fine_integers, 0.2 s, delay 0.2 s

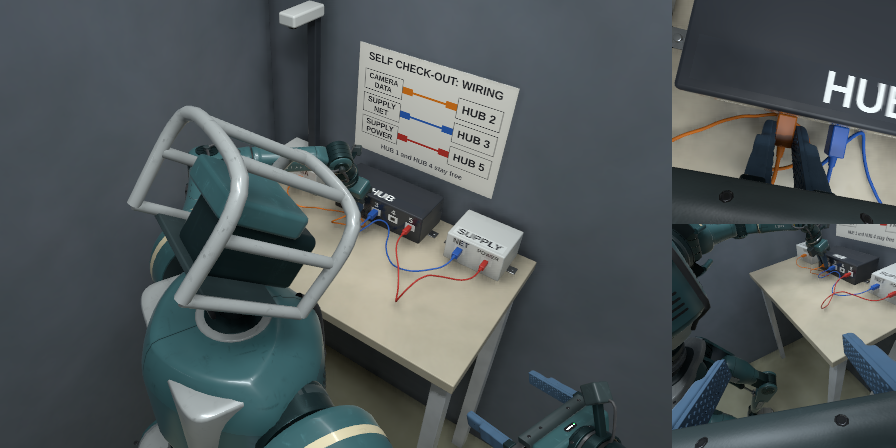R 338 -226 1126, -4 92 -38, 100 6 5, 110. L 526 493 914, 37 16 -92, 42 -91 1, 17. Base. Camera -104 -486 1808, 39 67 -64, 87 -49 3
33842,-22577,112613,-14243,-15575,-10066,11000,52638,49346,91418,-29299,-6397,-6136,1684,0,0,0

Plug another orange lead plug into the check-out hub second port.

33825,-22595,112622,-14242,-15577,-10071,11000,52644,49330,91459,-29289,-6405,-6155,3267,0,0,0
